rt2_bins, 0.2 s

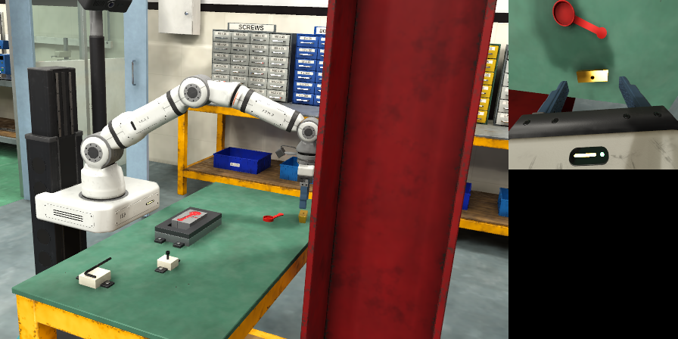R 744 123 66, -1 0 -100, -24 97 0, 82. Base. Camera 1186 -1329 573, -38 89 -27, 91 40 5

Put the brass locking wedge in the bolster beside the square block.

0 128 128 127 128 129 127 64 128 128 128
